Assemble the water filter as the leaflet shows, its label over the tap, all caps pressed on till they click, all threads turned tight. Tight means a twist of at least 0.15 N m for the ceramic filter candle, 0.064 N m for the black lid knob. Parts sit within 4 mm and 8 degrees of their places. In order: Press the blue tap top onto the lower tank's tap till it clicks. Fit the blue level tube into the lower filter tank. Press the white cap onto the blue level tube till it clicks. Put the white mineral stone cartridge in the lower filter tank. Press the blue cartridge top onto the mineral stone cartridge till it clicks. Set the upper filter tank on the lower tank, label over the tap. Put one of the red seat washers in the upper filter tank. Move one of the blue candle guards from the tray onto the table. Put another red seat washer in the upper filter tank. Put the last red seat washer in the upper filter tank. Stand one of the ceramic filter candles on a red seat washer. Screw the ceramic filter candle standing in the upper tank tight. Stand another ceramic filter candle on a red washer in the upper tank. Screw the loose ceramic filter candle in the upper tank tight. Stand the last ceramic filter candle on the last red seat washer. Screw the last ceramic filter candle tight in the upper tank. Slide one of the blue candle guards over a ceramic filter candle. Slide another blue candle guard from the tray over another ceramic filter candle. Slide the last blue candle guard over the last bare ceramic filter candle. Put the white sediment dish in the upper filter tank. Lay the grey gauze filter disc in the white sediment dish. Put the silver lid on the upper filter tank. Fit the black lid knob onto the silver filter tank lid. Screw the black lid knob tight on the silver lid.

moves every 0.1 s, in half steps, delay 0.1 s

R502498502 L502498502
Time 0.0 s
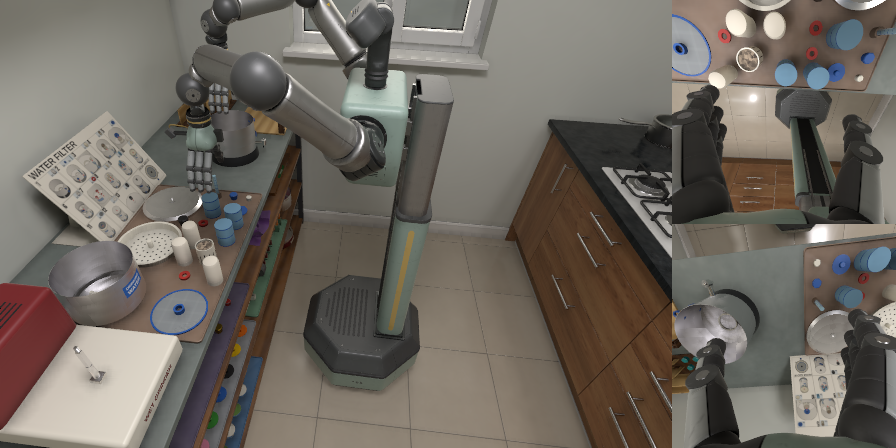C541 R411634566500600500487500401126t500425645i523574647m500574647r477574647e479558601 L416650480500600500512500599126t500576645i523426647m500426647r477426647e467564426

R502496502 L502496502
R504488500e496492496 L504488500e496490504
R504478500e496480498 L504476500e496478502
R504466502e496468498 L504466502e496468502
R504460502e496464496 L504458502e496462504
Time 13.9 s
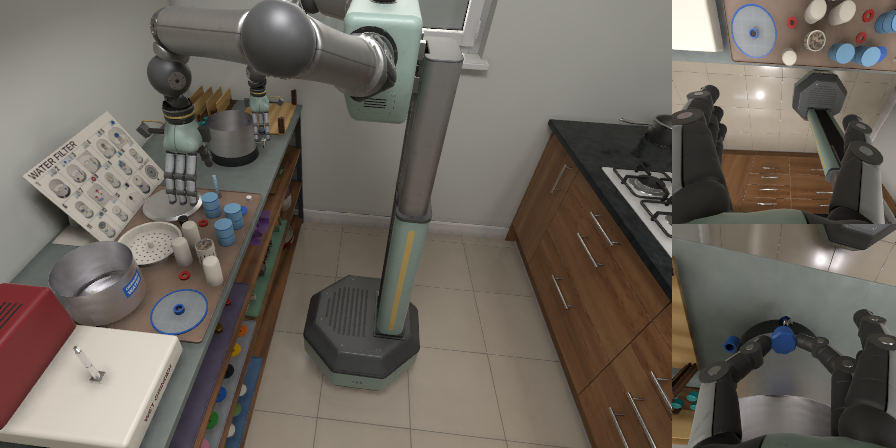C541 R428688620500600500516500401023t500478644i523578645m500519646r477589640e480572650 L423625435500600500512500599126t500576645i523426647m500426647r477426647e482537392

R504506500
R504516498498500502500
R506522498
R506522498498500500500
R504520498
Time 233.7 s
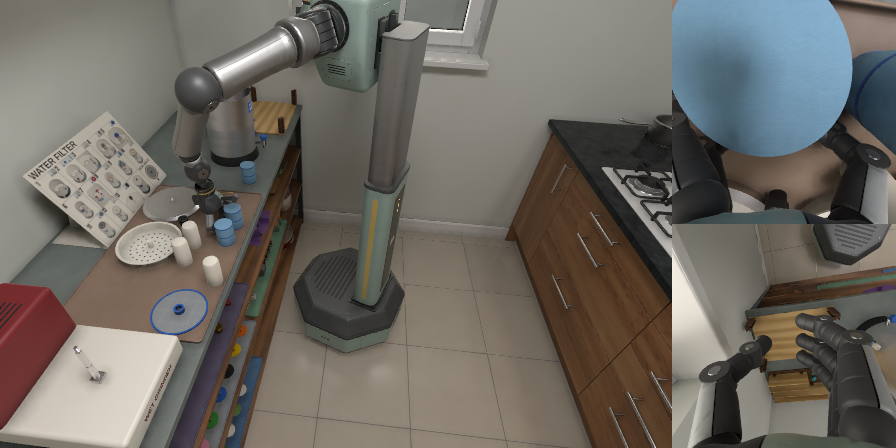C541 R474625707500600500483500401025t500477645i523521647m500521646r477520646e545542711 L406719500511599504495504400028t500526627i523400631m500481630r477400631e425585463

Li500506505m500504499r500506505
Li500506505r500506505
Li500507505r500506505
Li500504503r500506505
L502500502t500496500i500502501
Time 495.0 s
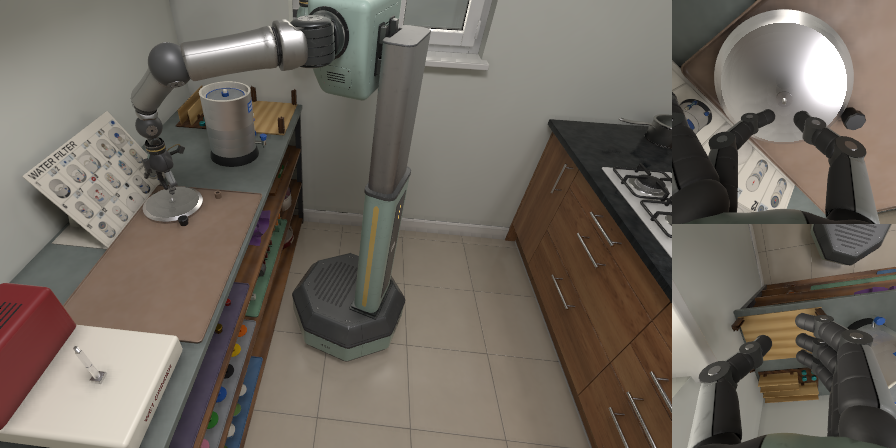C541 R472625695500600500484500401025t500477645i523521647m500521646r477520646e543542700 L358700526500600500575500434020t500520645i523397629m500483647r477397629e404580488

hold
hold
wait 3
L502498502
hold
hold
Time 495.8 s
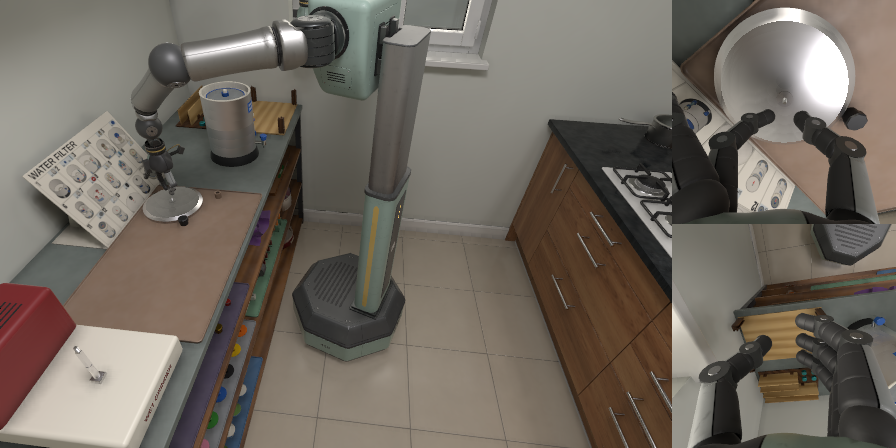C541 R472625695500600500484500401025t500477645i523521647m500521646r477520646e543542700 L358700527500600500575500434020t500520645i523397629m500483647r477397629e404581488

hold
L504518498
L506536500
L504542500
L502534500
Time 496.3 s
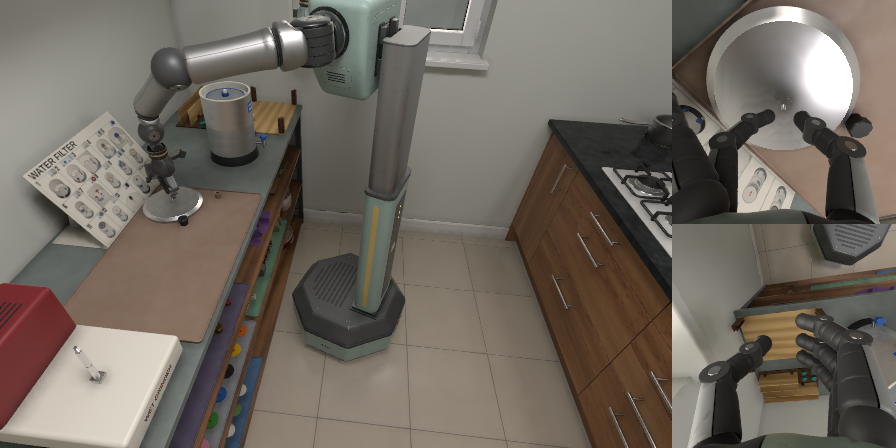C541 R472625695500600500484500401025t500477645i523521647m500521646r477520646e543542700 L359705527500600500575500434020t500520645i523397629m500483647r477397629e404583490

L502524498
L502514498
hold
hold
Lt500495498i500501501m500508497
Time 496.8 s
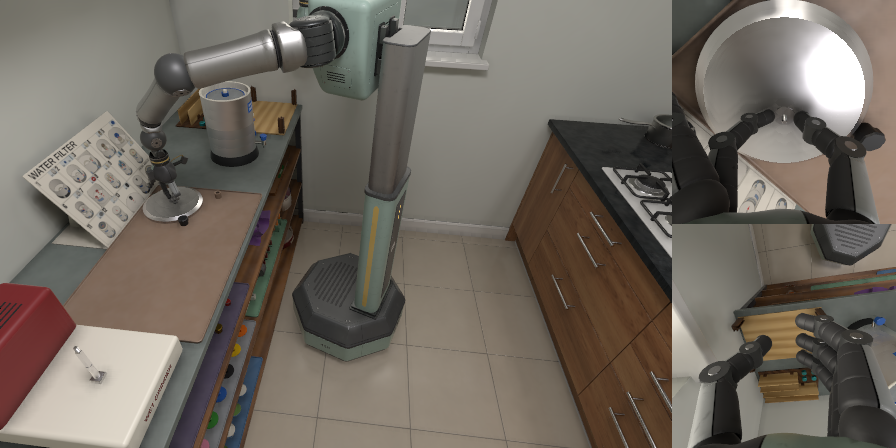C541 R472625695500600500484500401025t500477645i523521647m500521646r477520646e543542700 L359710527500600500575500434020t500520645i523397629m500482647r477397629e404587492

Lt500494498i500503502m500509497r500503502
Li500503503r500504504
Li500503503r500505504
Li500504503
Lt500497499i500502501m500506498r500503502
L504498496t500496499i500501501m500507498r500502501
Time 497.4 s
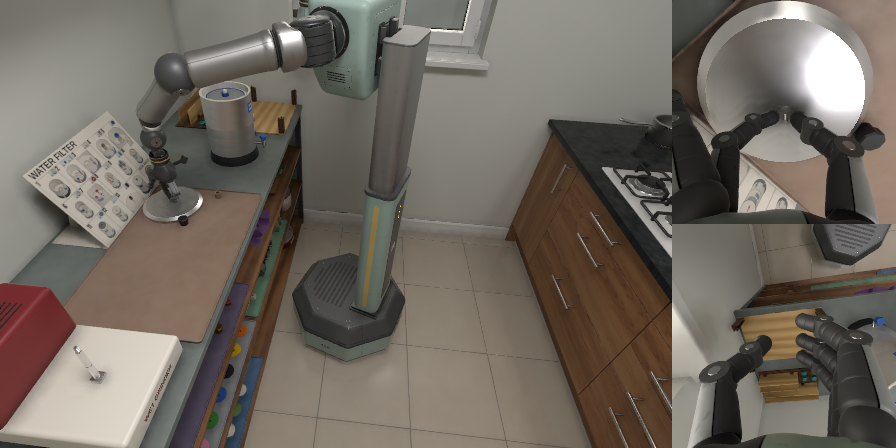C541 R472625695500600500484500401025t500477645i523521647m500521646r477520646e543542700 L359710527499600500575500434011t500516644i523401632m500488645r477402633e404587492

Lt500496499i500502502m500508498r500502502
L502498498t500496499i500504503m500509497
L502498498t500496498i500502501m500509496r500502502
Lt500495498m500510495
Lt500494498i500502501m500511495
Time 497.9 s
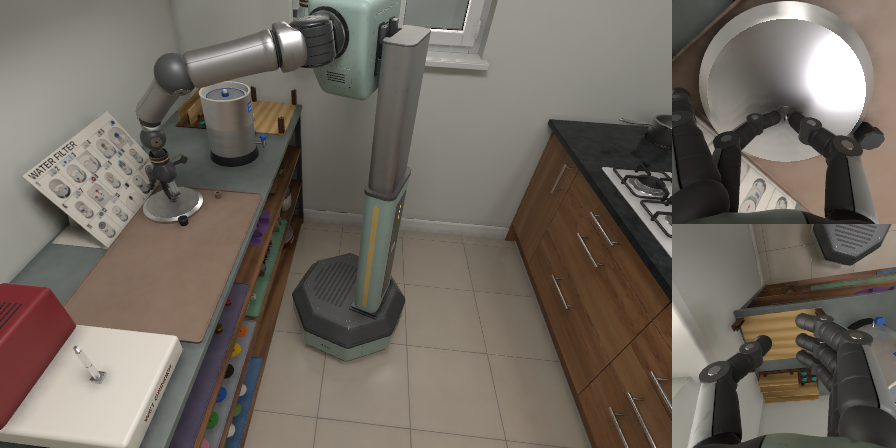C541 R472625695500600500484500401025t500477645i523521647m500521646r477520646e543542700 L359709527500600500575500434007t500514643i523405636m500489645r477405635e404587492

Lt500493497i500503502m500513494
Lt500492497i500504503m500514494
Lm500515493r500501501
Lt500491496i500502502m500516492
Lt500490496i500502501m500517492
Lt500489496i500502501m500519491r500499499
Lt500488495i500502501m500520490
hold
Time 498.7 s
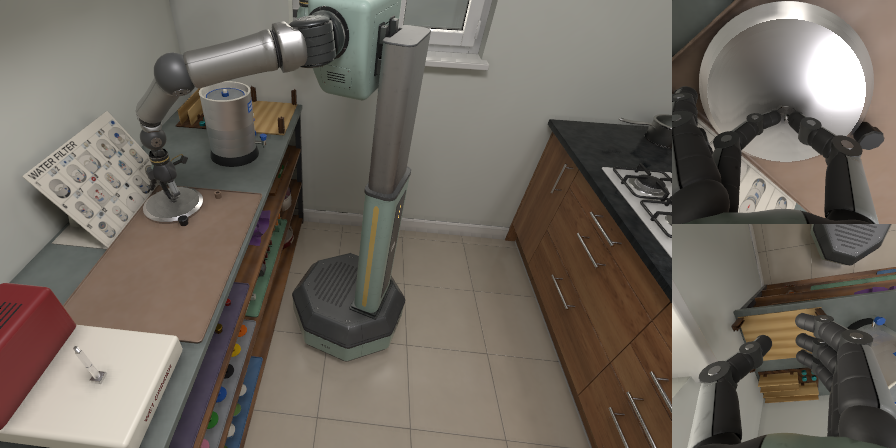C541 R472625695500600500484500401025t500477645i523521647m500521646r477520646e543542700 L359709527500600500575500434007t500514643i523410638m500489645r477406637e404587491

L502498498t500487494i500502501m500522488r500499499
hold
Lt500485493i500502502m500524487
Li500502501m500525486
Lt500484492m500526485r500497498
Lt500483491i500502501m500527484
Lt500482491i500501501m500528483r500498498
Li500502501m500529482r500499499
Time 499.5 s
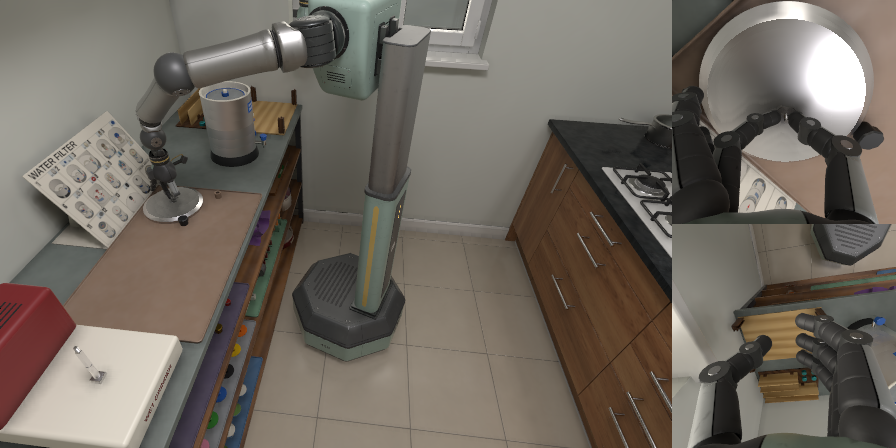C541 R472625695500600500484500401025t500477645i523521647m500521646r477520646e543542700 L359709527500600500575500434007t500513643i523414641m500489645r477408638e404587491

Lt500481490m500530481
Lt500480489i500502501m500531480r500504502
hold
Lt500479488i500502501m500533478r500505503
Lt500478488m500534478r500506503
Lt500477487i500502501m500535476r500506503
hold
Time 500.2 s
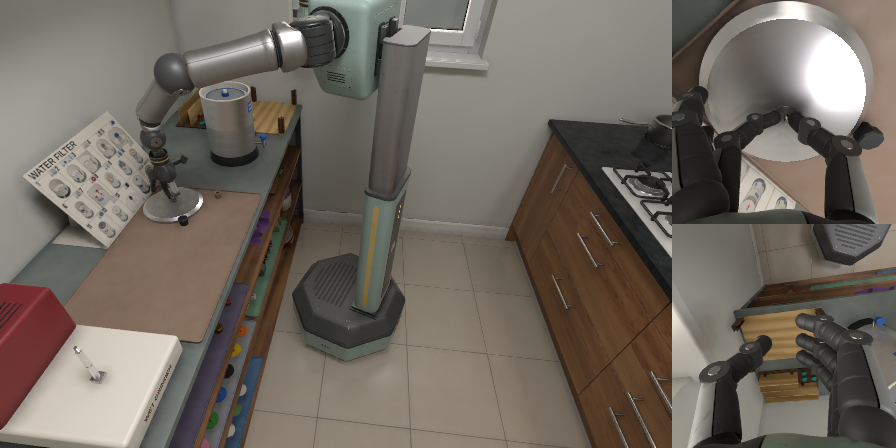C541 R472625695500600500484500401025t500477645i523521647m500521646r477520646e543542700 L359709527500600500575500434007t500513643i523417643m500489645r477415641e404587491

Lt500476486i500502501m500537474r500504502
hold
Lt500475485i500503501m500538473r500503502
L502496498t500474485i500503501m500539472r500503501
L502488500
L502476500
L502454500e496470494
L504436498e497458486
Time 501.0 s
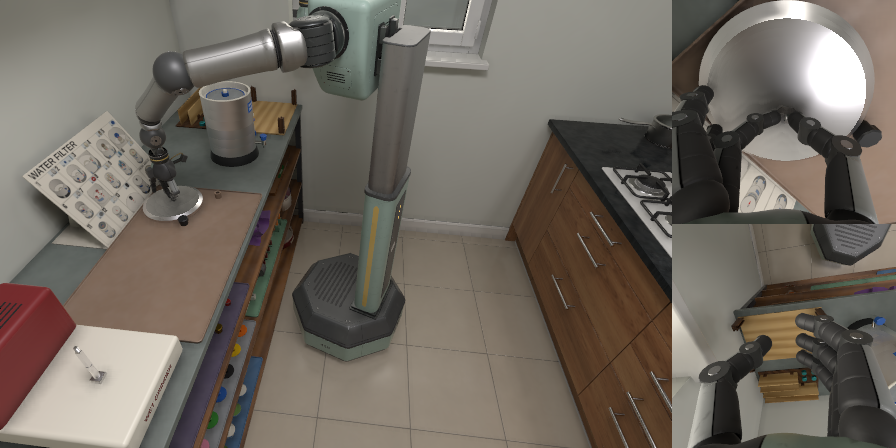C541 R471625695500600500484500401025t500477645i523521647m500521646r477520646e543542700 L359707527500600500575500434007t500513643i523422644m500489645r477422644e404586490

L504418502e499456480
L506410504e501452480
L507410514500504500500e502452488
L511414524500508498500e498456496
L515420535500510498500e498462508
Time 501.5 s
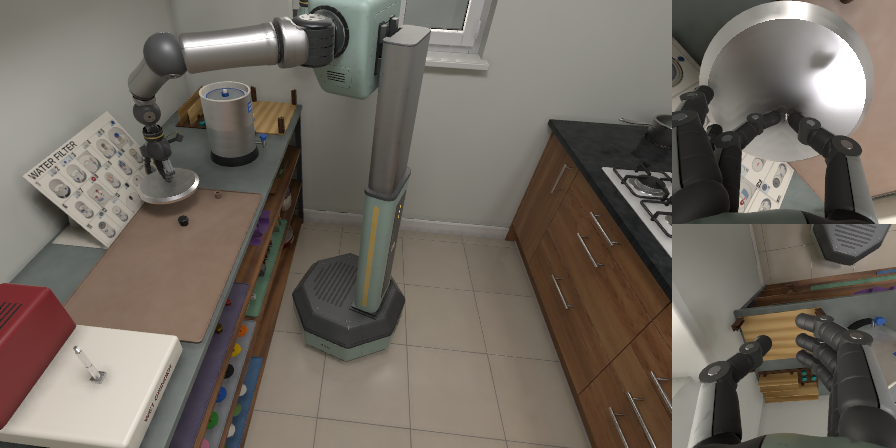C541 R472625695500600500484500401025t500477645i523521647m500521646r477520646e543542700 L359686528499600500574501433007t500513643i523422644m500489645r477422644e404572484

L520426547500512500500e497466516
L524430557500514500500e495462524
L528430561500516500500
L528430563498516500500
L526432563498516498500
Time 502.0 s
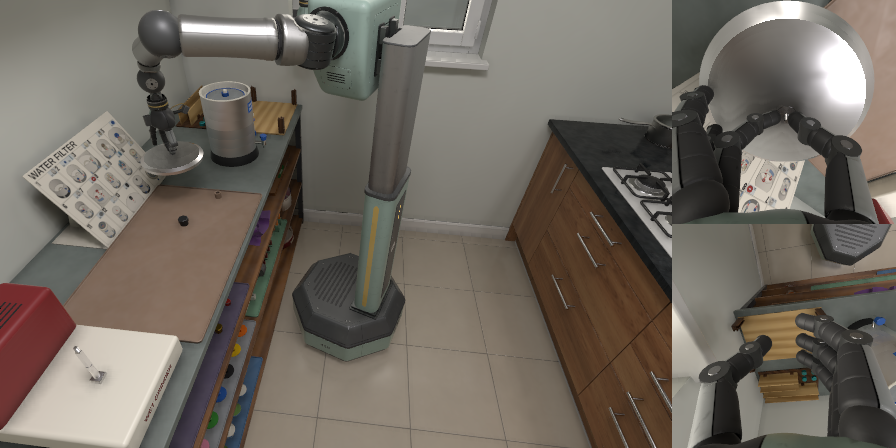C541 R471625695500600500484500401025t500477645i523521647m500521646r477520646e543542700 L365666542499600500566501425007t500513643i523422644m500489645r477422644e404562486

L526434561500516498500
L526434561502516500500
L526432561500516500500e500454548
L526432561500516500500e504440556
L526432563500516500500
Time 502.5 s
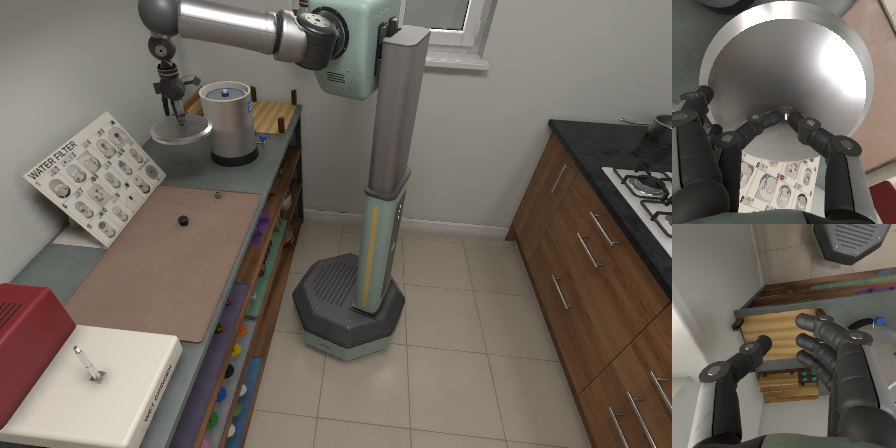C541 R471625695500600500484500401025t500477645i523521647m500521646r477520646e543542700 L371648559500600500553500415007t500513643i523422644m500489645r477422644e403552497

L528432563500516500500e508454556
L526432561500516500500e514446558
L524436561500516500500e516452557
L526444561500516500500e516462557
L526454561500516500500e520460561
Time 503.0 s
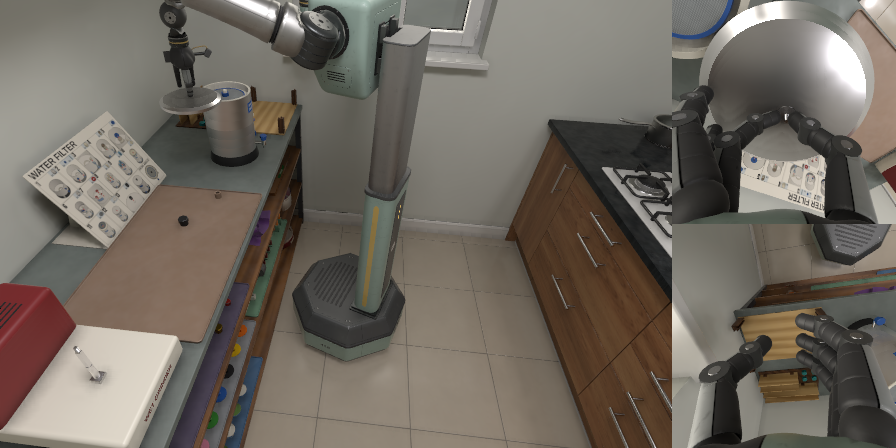C541 R472625695500600500484500401025t500477645i523521647m500521646r477520646e543542700 L378630577499600500540500408007t500513643i523422644m500489645r477422644e407537511

L526464561502516500500e520466561
L526476561502516500500e516482561
L526488561500516500500
L526498561500516500500
L526512563500518500500
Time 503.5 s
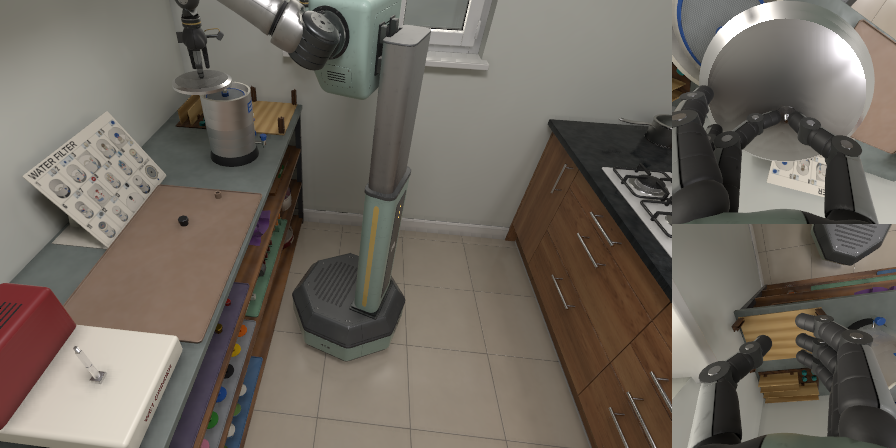C541 R472625695500600500484500401025t500477645i523521647m500521646r477520646e543542700 L385622595499600500525500403007t500513643i523422644m500489645r477422644e411530526

L526522561502518500500
L526526561502516500500
L528528561500516500500
L524524555500514500500
L522520545502512500500
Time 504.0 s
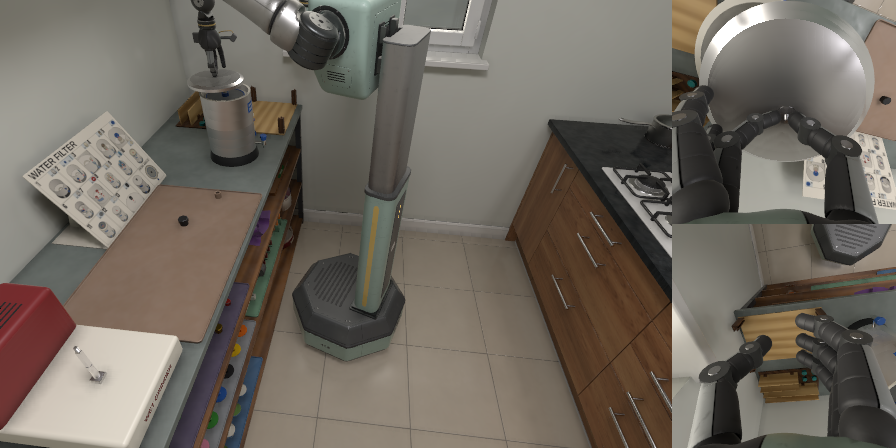C541 R472625695500600500484500401025t500477645i523521647m500521646r477520646e543542700 L392629613500600500509500400007t500513643i523422644m500489645r477422644e414535543

L515512527502508502500
L509508516500506502500
L504502504
hold
L502496496502500500500
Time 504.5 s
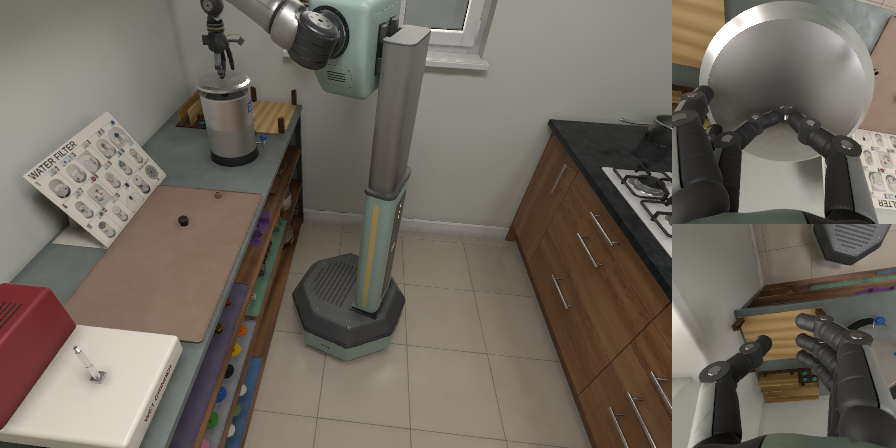C541 R472625695500600500484500401025t500477645i523521647m500521646r477520646e543542700 L396633621499600500502500400007t500513643i523422644m500489645r477422644e417538551

hold
L502498496
L502504498
L502510498500500502500
L502520498
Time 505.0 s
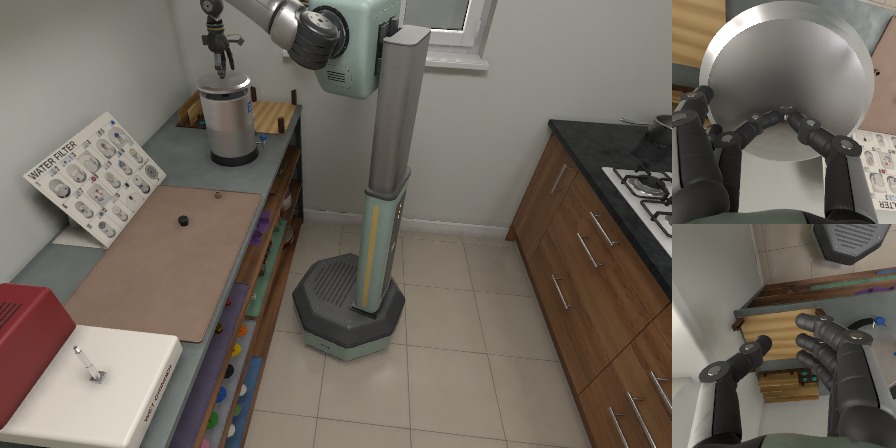C541 R472625695500600500484500401025t500477645i523521647m500521646r477520646e543542700 L396633622499600500501500400007t500513643i523422644m500489645r477422644e416538551

L502526498498500504500
L502522496
L504516496
L502514496
L502512496
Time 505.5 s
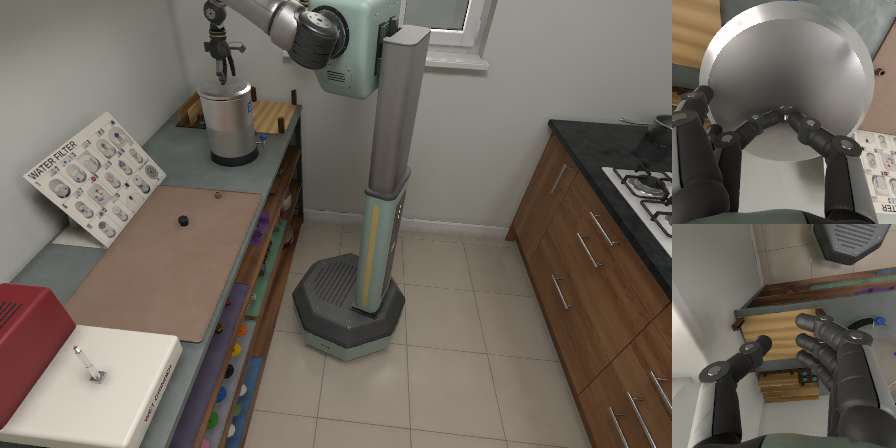C541 R472625695500600500484500401025t500477645i523521647m500521646r477520646e543542700 L396639622497600499502499400007t500513643i523422644m500489645r477422644e416542552

L502508496
hold
L502500496
hold
hold
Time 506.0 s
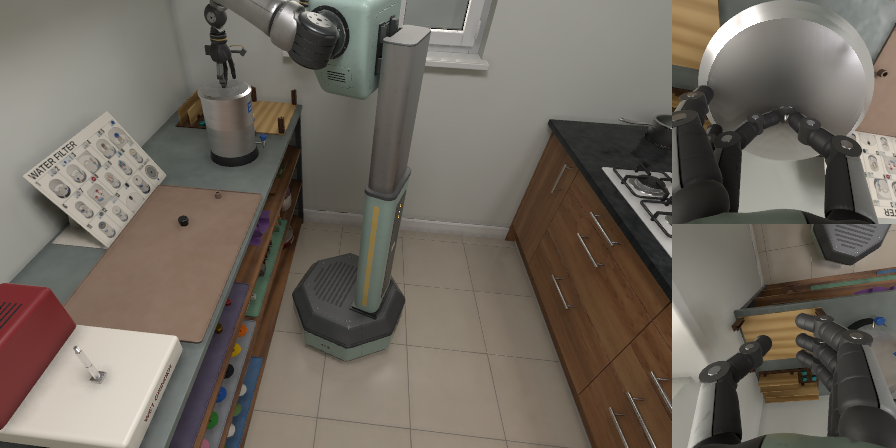C541 R472625695500600500484500401025t500477645i523521647m500521646r477520646e543542700 L396642622497600500502500400007t500513643i523422644m500489645r477422644e415543553

L502494498
L502488498
hold
L504494498
L502502498
L502506498
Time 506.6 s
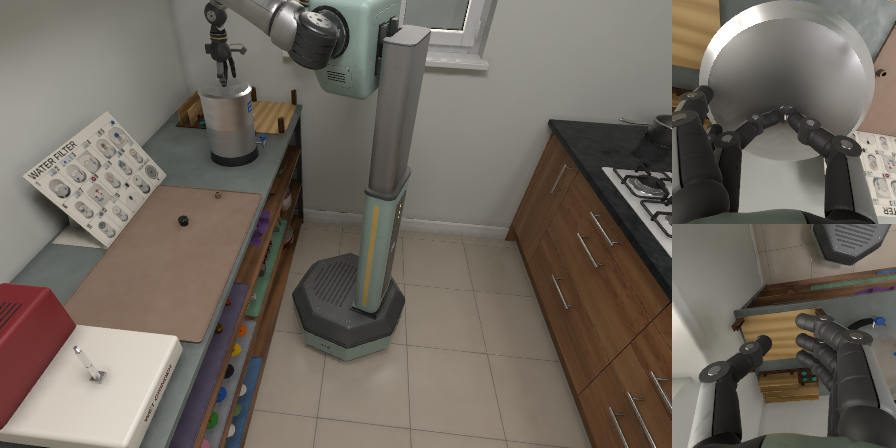C541 R472625695500600500484500401025t500477645i523521647m500521646r477520646e543542700 L396641622497600500501500400007t500513643i523422644m500489645r477422644e415543553

L502504498
hold
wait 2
L502496496
L502490496
L504488496
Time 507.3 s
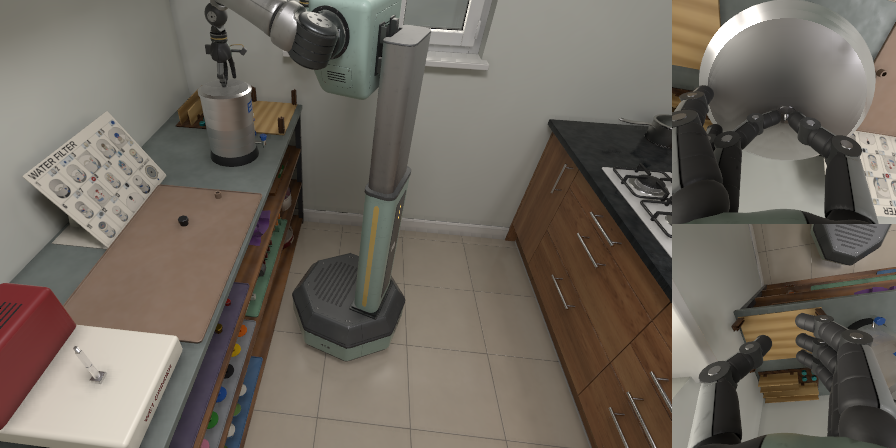C541 R472625695500600500484500401025t500477645i523521647m500521646r477520646e543542700 L396641622497600499501499400007t500513643i523422644m500489645r477422644e416543553

L504492496
L504502496
L504510496
L502508496
hold
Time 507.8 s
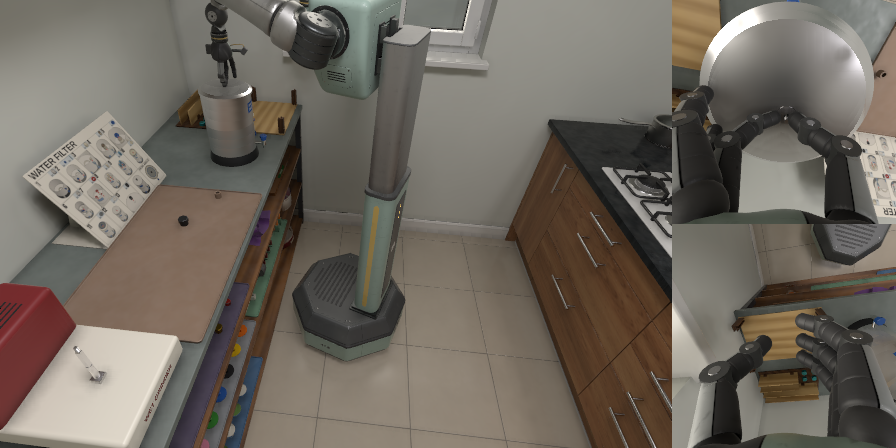C541 R472625695500600500484500401025t500477645i523521647m500521646r477520646e543542700 L397641622497600500502500400007t500513643i523422644m500489645r477422644e415543553

hold
L502506496i500500501r500500501
Lt500481490i500494498m500530481r500494498
Lt500496498i500485492m500509495r500484491
Lt500507501i500479486m500493501r500483490
Lt500509502m500490502r500485490
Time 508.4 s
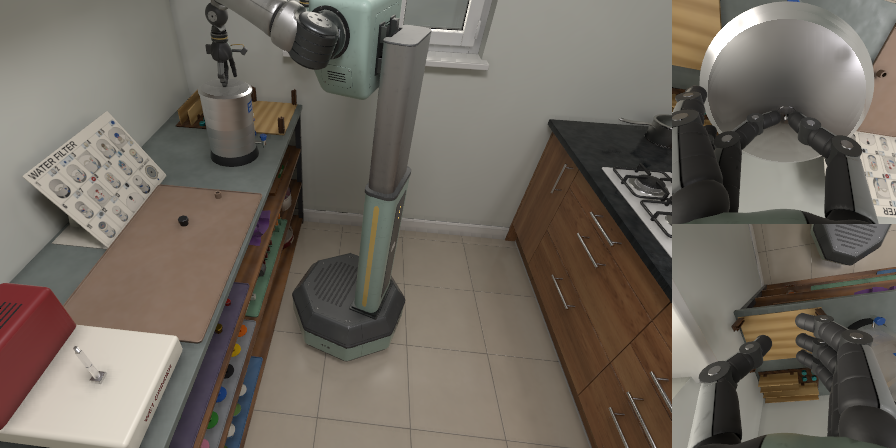C541 R472625695500600500484500401025t500477645i523521647m500521646r477520646e543542700 L397641622497600500502500400007t500514643i523413640m500489645r477413640e415543553

L502504496t500510502i500488491m500488502r500488491
Lt500511503m500493501r500494495
Lt500511503m500498500
L500498494t500508502m500501500r500497497
L500482496
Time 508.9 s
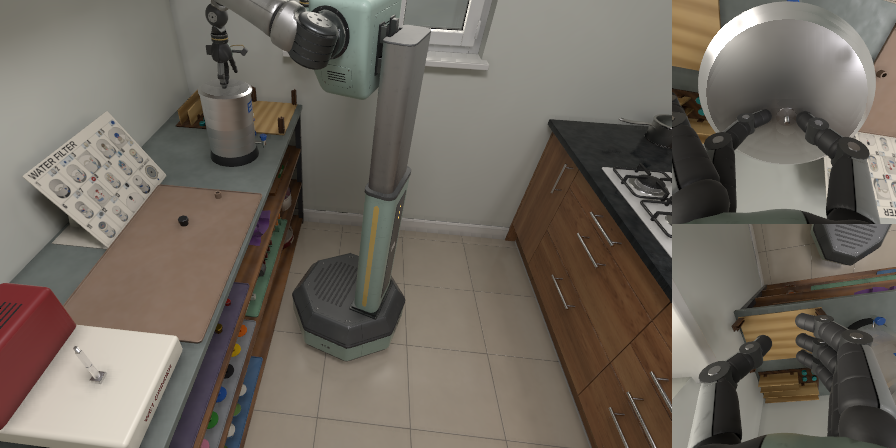C541 R472625695500600500484500401025t500477645i523521647m500521646r477520646e543542700 L397641622497600499501499400027t500524645i523397629m500479647r477399630e415543553

L502468496t500500501
L504460498t500496499r500497498
L504462496e512478504
L502476496r500498498
hold
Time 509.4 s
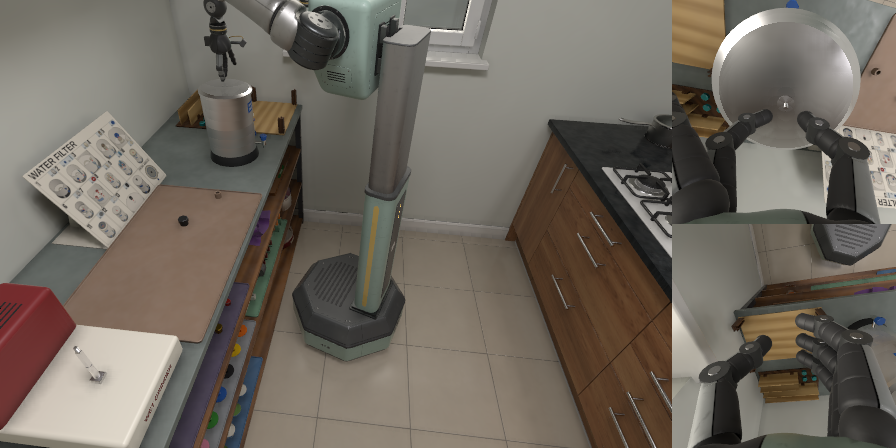C541 R472625695500600500484500401025t500477645i523521647m500521646r477520646e543542700 L396633622497600500502500400026t500523645i523397629m500480647r477398629e417539552

hold
Lt500499500
hold
hold
hold
L502498494
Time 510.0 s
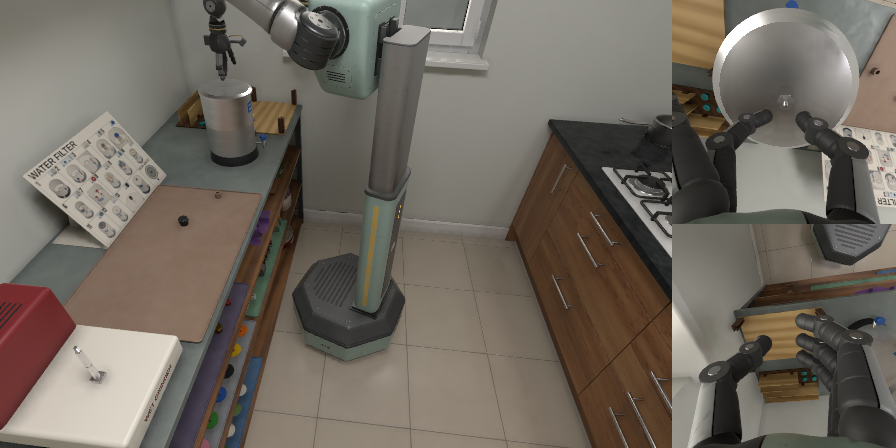C541 R472625695500600500484500401025t500477645i523521647m500521646r477520646e543542700 L396633622497600499501499400025t500522645i523397629m500480647r477397629e417538552

L502498494
hold
hold
L508510488
L515522479
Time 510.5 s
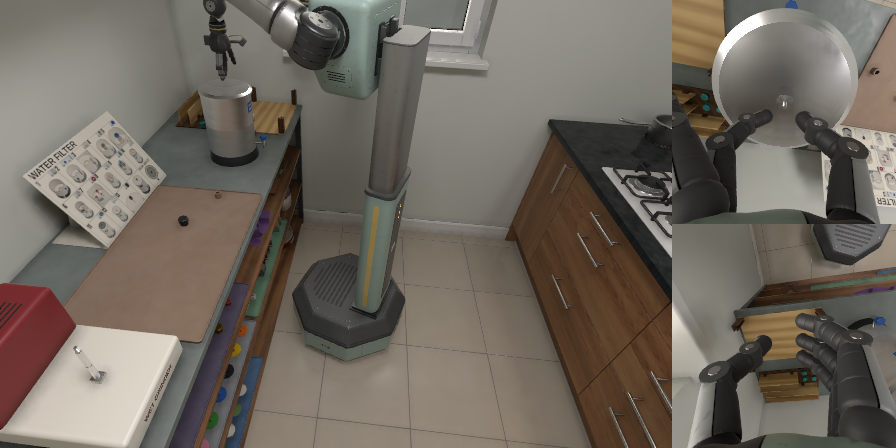C541 R472625695500600500484500401025t500477645i523521647m500521646r477520646e543542700 L397633622497600500501500400025t500522645i523397629m500480647r477397629e417538552

L513528480
L509528484
L504522488
L498512492
L496504492
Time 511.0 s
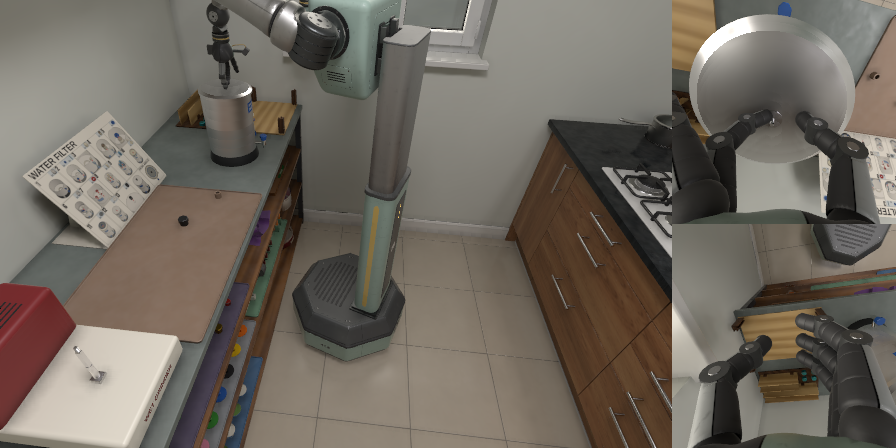C541 R472625695500600500484500401025t500477645i523521647m500521646r477520646e543542700 L399640618497600500501500400024t500522645i523397629m500480646r477397629e414541549

L496500490
L500486492
L502470496
L504462500
L504468500
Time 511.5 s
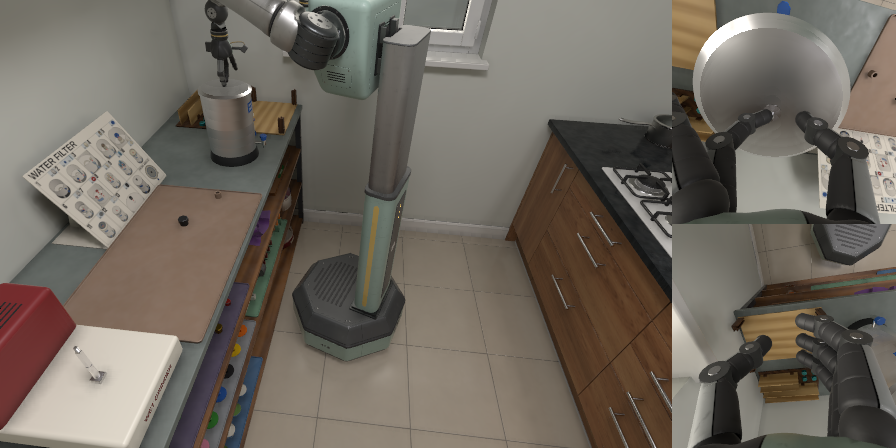C541 R471625695500600500484500401025t500477645i523521647m500521646r477520646e543542700 L398636617497600500502500400025t500522645i523397629m500480647r477397629e414540547

L504482498
L502492496
hold
hold
hold
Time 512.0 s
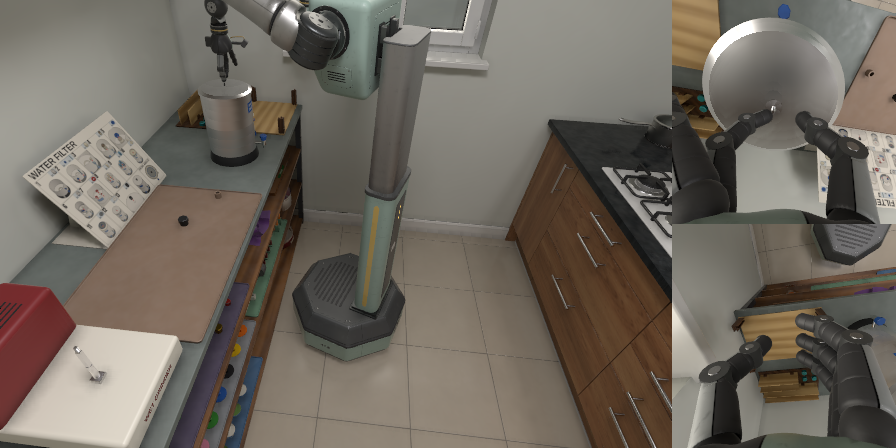C541 R472625695500600500484500401025t500477645i523521647m500521646r477520646e543542700 L398633618497600499501500400025t500522645i523397629m500480647r477397629e415538547

hold
L504514496
L504530496
L502534496e496518510
L500528498e498514508
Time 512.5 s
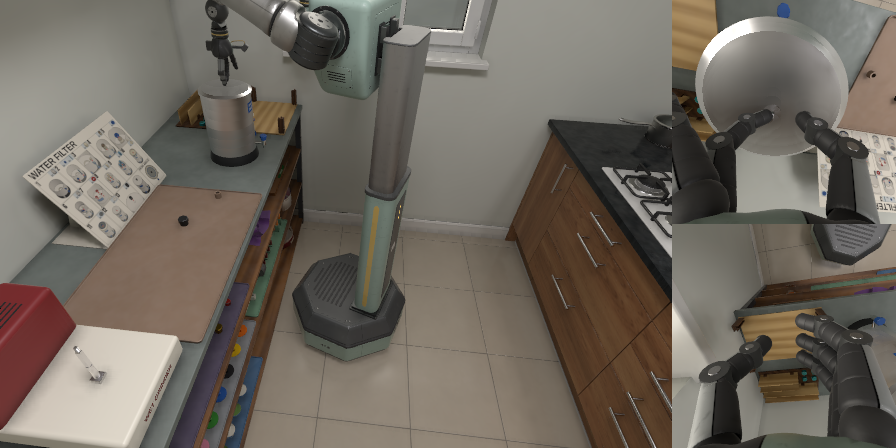C541 R472625695500600500484500401025t500477645i523521647m500521646r477520646e543542700 L399637618497600499502499400025t500522645i523397629m500480647r477397629e414540548

L500514496e498510506
L498504492e498506502
L496500490e500502500
L496500492
hold
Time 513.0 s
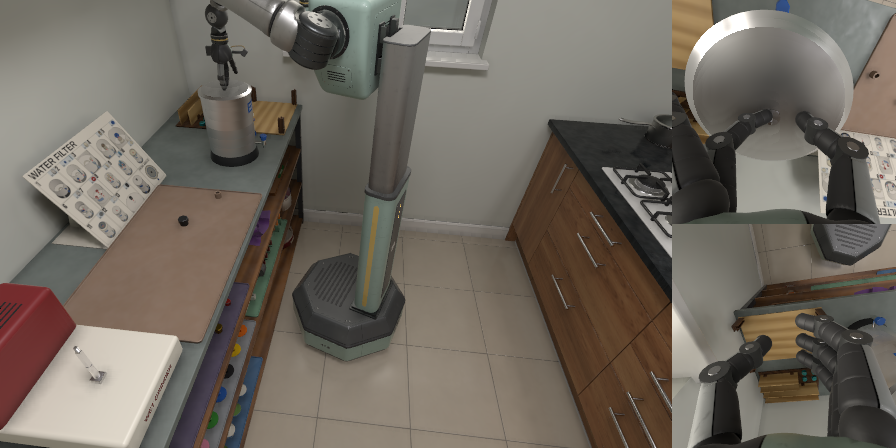C541 R472625695500600500484500401025t500477645i523521647m500521646r477520646e543542700 L398641617497600499501499400025t500522645i523397629m500480647r477397629e413541548

L500494498
L504482498
L506466500
L506464498
L504470496
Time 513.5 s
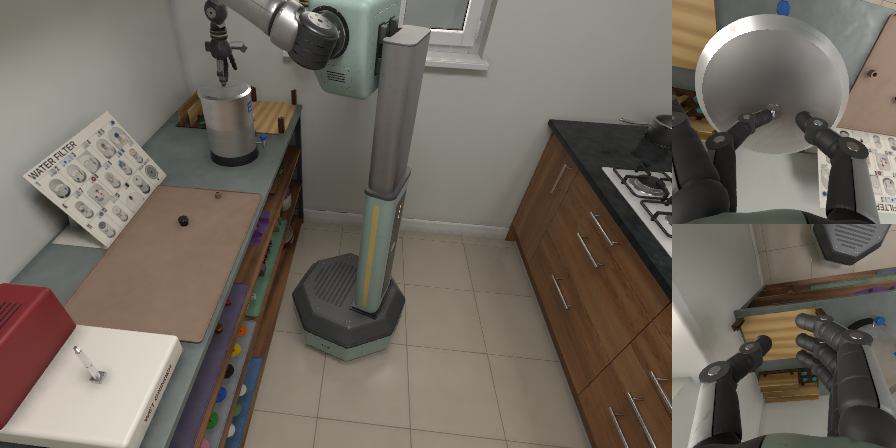C541 R472625695500600500484500401025t500477645i523521647m500521646r477520646e543542700 L398636617497600500501500400025t500522645i523397629m500480647r477397629e414539547

L502482496
hold
hold
hold
hold
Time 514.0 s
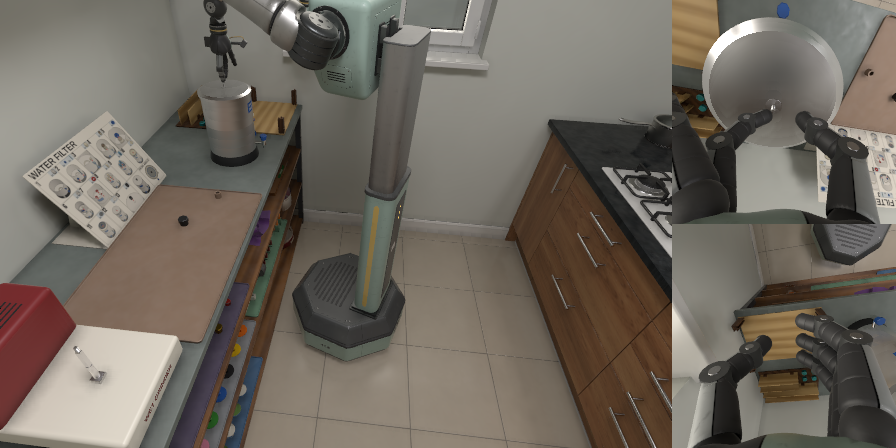C541 R472625695500600500484500401025t500477645i523521647m500521646r477520646e543542700 L398633617497600499501500400025t500522645i523397629m500480647r477397629e415537547

Lt500508503i500504503m500493502r500504503
Lt500525506i500513510m500475505r500513510
Lt500539504i500520514m500462503r500522515
Lt500544499i500524514m500454498r500524514
Lm500467495r500518509
Lt500521495i500511505
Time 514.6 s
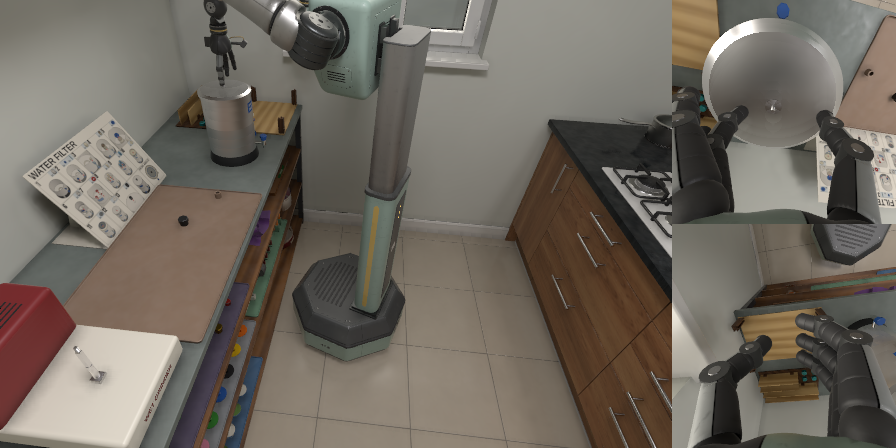C541 R472625695500600500484500401025t500477645i523521647m500521646r477520646e543542700 L398633617497600499501499400091t500553651i523415642m500445651r477416642e415537547

Lt500512496r500504502
hold
L502498496t500502498i500503500m500501499r500503500
L500496488500498500500t500497499i500506500m500505500r500507500
L497492476500494500500t500493499i500508500m500508500r500509500
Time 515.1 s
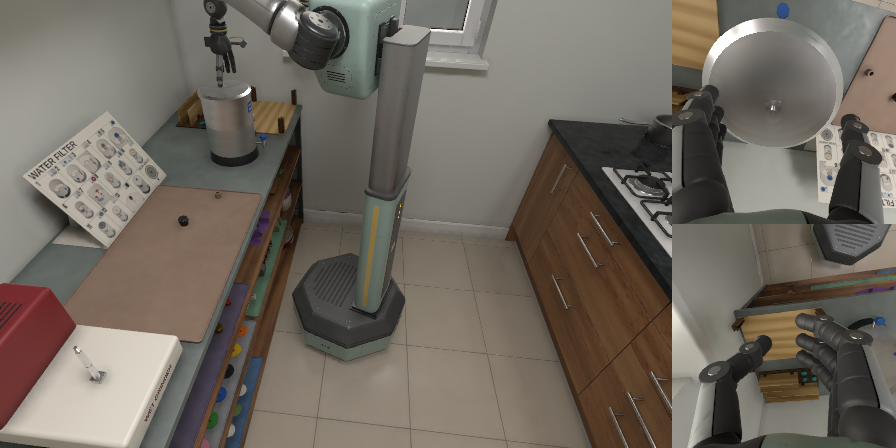C541 R472625695500600500484500401025t500477645i523521647m500521646r477520646e543542700 L398633617497600499501499400126t500574646i523426647m500427647r477426647e415537547

L494488456502490500500t500491500i500510500m500510500r500510500
L490484436502486500500t500490500i500510500m500511500r500510500
L485480420500482500500t500491500i500511500m500511500r500511500e484486435
L485478412500480498500t500493500i500511500m500511500r500511500e487482428
L487482412500480498500t500494500i500511500m500511500r500511500
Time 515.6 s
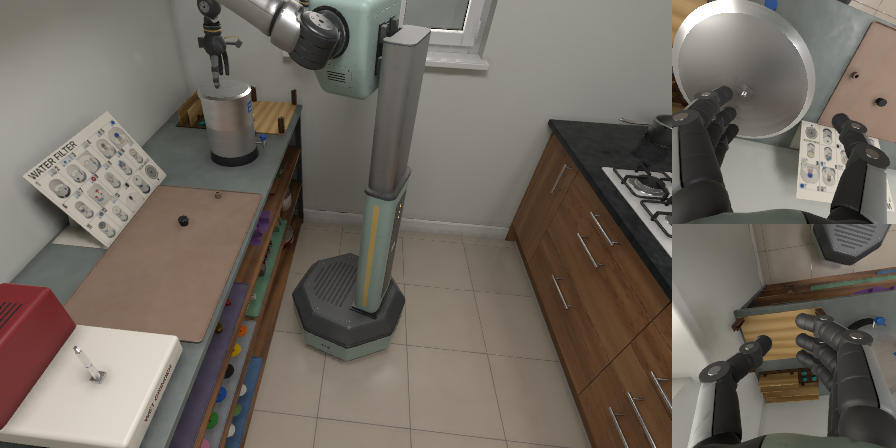C541 R472625695500600500484500401025t500477645i523521647m500521646r477520646e543542700 L395630604497600500513500401103t500562646i523441647m500442647r477442647e411534534

L485490412500480500500t500494500i500511500m500511500r500511500
L485502410500478500500t500493499i500511500m500511500r500512500
L485516408500478498500t500492499i500511500m500512500r500512500
L485530410500478498500t500491499i500511500m500512500r500512500e493516430
L485544410498478500500t500490500i500512500m500511500r500511500
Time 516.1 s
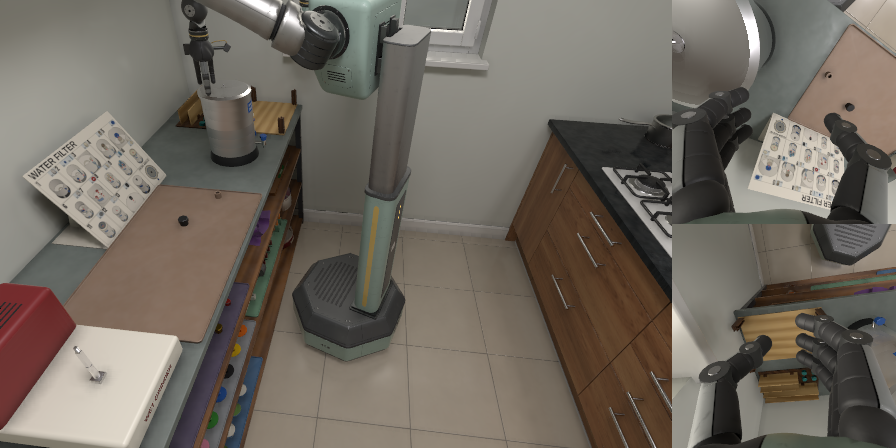C541 R472625695500600500484500401025t500477645i523521647m500521646r477520646e543542700 L391629581498600500532501405078t500553645i523457647m500458647r477458647e408535511

L485558410500480500500t500490500i500505500m500505500r500505500
L485572408500480500500t500490500i500505500m500504500r500504500
L485578410500480500500t500490500
L485584410500478500500t500490500
L485586410500478500500t500492499i500506499m500505499r500505499
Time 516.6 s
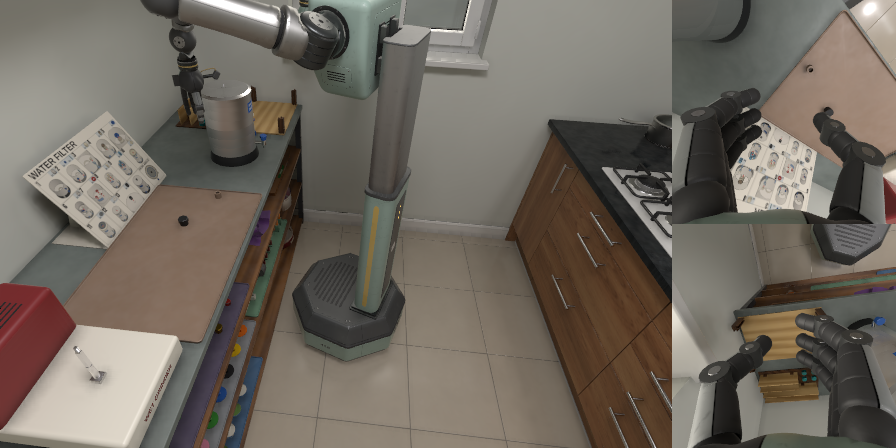C541 R472625695500600500484500401025t500477645i523521647m500521646r477520646e543542700 L386646556499600499550500414055t500540645i523467647m500468647r477468647e406545491

L485586412500480500500t500499500i500501500m500501500r500501500e506564440
L485584412500480500500t500498500e510566442
L485586410502478500500t500498500r500498500e516570441
L485586412502480500500t500498500i500499500e520572443
L487586412500480500500e520564453
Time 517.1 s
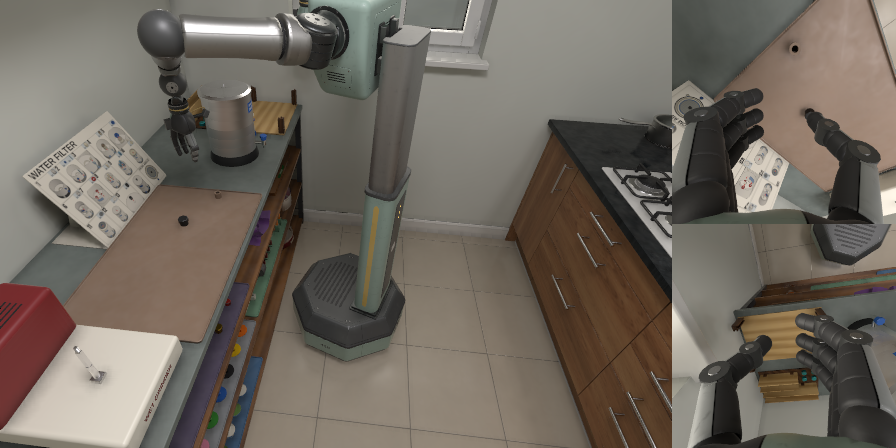C541 R472625695500600500484500401025t500477645i523521647m500521646r477520646e543542700 L381671532500600500567500426047t500534645i523469647m500470647r477470647e409562474

L485586410500478502500e519546465
L485584412500478502500e519538471
L487574424502482502500e515546477
L492562436500486500500e513540484
L492542454500488500500
